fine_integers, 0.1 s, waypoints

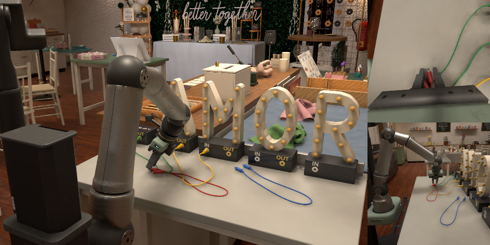R 450 149 828, -5 48 -87, 99 10 0, 21. Base. Camera -549 -531 1353, 84 46 -30, 48 -88 -1
44973,14874,82778,-18237,-20254,-4721,2133,0,0,0

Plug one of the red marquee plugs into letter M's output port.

45016,14557,81677,-18228,-20272,-4748,2133,4,-1,4
